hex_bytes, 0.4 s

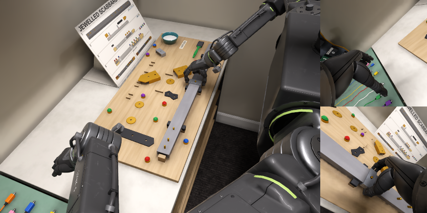R 128 694 822, 0 100 -1, -92 0 39, 58, tips 12 4 105, 20 74 106, 6 74 105, -8 35 48, -18 34 44. L -211 560 327, 0 100 0, 93 0 -37, 81, tips 13 10 103, 18 -89 104, 3 -90 105, -11 -90 102, -24 -88 86. Base. Camera 744, -2 71 70, 100 3 0

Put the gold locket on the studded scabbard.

6929A06258017F8BB73288007E380180082080180181F8018017FA82E80B7EC82E800800800800800800000800800800800800800800800800800800800800800800800800800
